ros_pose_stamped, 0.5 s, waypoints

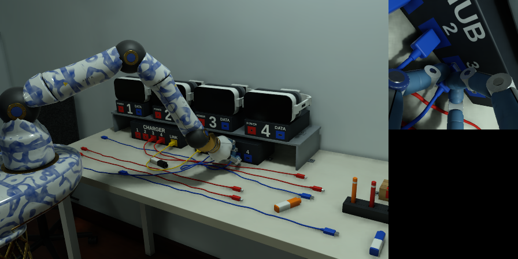R 644 -341 31, 83 -3 -56, 25 -88 41, 4, tips 0 -13 144, -1 0 138, -12 11 146. Base. Camera -525 -1036 612, 76 56 -33, 58 -81 -6
pose: {position: {x: 0.6436, y: -0.3407, z: 0.0314}, orientation: {x: 0.857, y: 0.212, z: 0.451, w: 0.129}}
gripper: {position: 0.0045}
thumb: {thumb_x: 0.0000, thumb_y: -0.0129, thumb_z: 0.1444}
index: {index_x: -0.0012, index_y: 0.0005, index_z: 0.1376}
middle: {middle_x: -0.0123, middle_y: 0.0109, middle_z: 0.1455}
base: {forward: 0.0000, left: 0.0000, turn_left: 0.000}

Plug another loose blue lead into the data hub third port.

pose: {position: {x: 0.6455, y: -0.3379, z: 0.0301}, orientation: {x: 0.856, y: 0.214, z: 0.454, w: 0.129}}
gripper: {position: 0.0064}
thumb: {thumb_x: 0.0000, thumb_y: -0.0142, thumb_z: 0.1446}
index: {index_x: 0.0004, index_y: 0.0012, index_z: 0.1381}
middle: {middle_x: -0.0139, middle_y: 0.0120, middle_z: 0.1461}
base: {forward: 0.0001, left: -0.0001, turn_left: 0.000}
